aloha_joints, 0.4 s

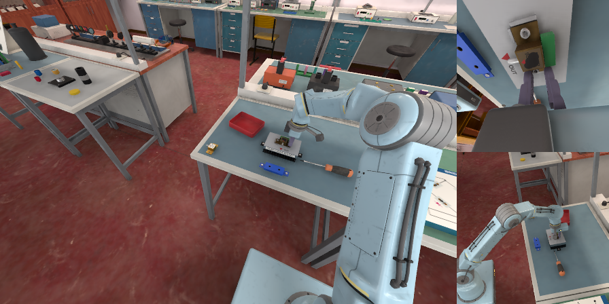R joints -5 42 25 84 -37 67 -74, 606 197 63, 0 1 -100, 100 -1 0, 17. Torso joints 412. Camera 11 218 598, 60 28 -75, 42 -91 0
[-0.084, 0.742, 0.429, 1.471, -0.645, 1.171, -1.293, 0.24, 0.412]

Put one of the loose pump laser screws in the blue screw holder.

[-0.090, 0.740, 0.424, 1.472, -0.652, 1.171, -1.287, 0.09, 0.412]
